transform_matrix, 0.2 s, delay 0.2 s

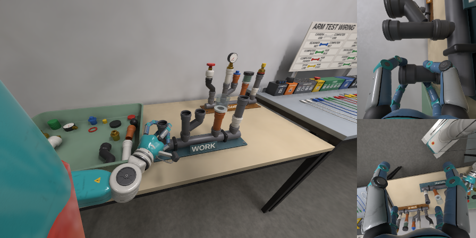R 487 -100 465, 0 0 -100, 0 100 0, 126, tips 0 -73 123, 72 0 123, 0 72 123, -72 0 123. L 362 349 115, 90 43 0, 30 -63 -71, 46, tips 0 27 122, 33 0 122, 0 -33 122, -27 0 122. Base. Head 43 33. Camera 141 61 398, 61 57 -55, 68 -73 0
right matrix: -1.000 -0.001 -0.003 0.487 -0.001 1.000 0.000 -0.100 0.003 0.000 -1.000 0.465; gripper: 0.126; thumb: 0.000 -0.073 0.123; index: 0.072 0.000 0.123; middle: 0.000 0.072 0.123; ring: -0.072 0.000 0.123
left matrix: 0.305 0.297 0.905 0.362 -0.645 -0.635 0.426 0.349 0.701 -0.714 -0.002 0.115; gripper: 0.046; thumb: 0.000 0.027 0.122; index: 0.033 0.000 0.122; middle: 0.000 -0.033 0.122; ring: -0.027 0.000 0.122
base: 0.000 0.000 0.000
head: 0.749 0.579

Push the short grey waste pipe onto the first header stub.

right matrix: -1.000 -0.001 -0.003 0.486 -0.001 1.000 0.000 -0.100 0.003 0.000 -1.000 0.465
left matrix: 0.307 0.295 0.905 0.361 -0.645 -0.634 0.426 0.349 0.700 -0.714 -0.004 0.115; gripper: 0.055; thumb: 0.000 0.032 0.123; index: 0.038 0.000 0.123; middle: 0.000 -0.038 0.123; ring: -0.031 0.000 0.123
base: 0.000 0.000 0.001
